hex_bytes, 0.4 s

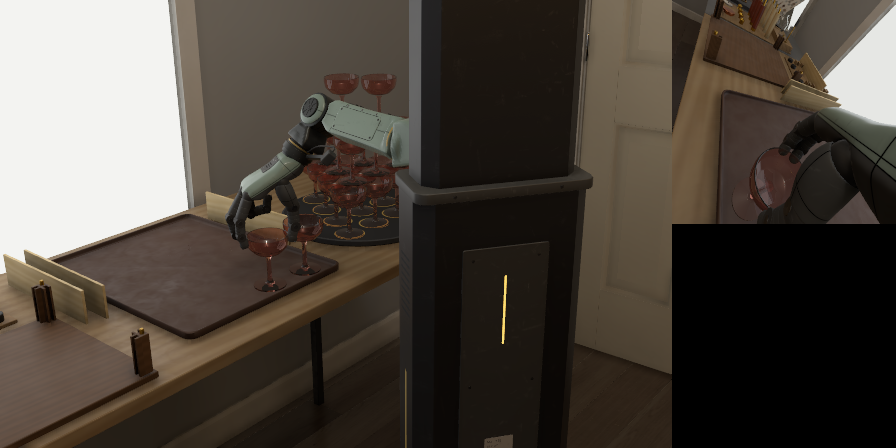R -154 618 1581, -1 100 0, -98 -1 -21, 76, tips 20 9 149, 31 104 150, 8 103 150, -13 49 75. Camera 1509, -1 35 94, 100 3 0

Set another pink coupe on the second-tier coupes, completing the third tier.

80180172381A7FB80F79380080080080080080080080080080080D7DE
